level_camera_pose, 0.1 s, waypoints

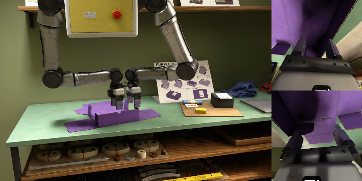R -19 452 1470, 1 100 -1, -40 1 92, 94. L -111 437 1382, 0 100 0, 47 0 -89, 60. Base. Camera 534, 0 25 97, 100 1 0
R495613618501600499460501592094 L472609596500600500547500411060 B500500500

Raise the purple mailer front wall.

R495614617500600500461500592094 L476615588500600500545500411060
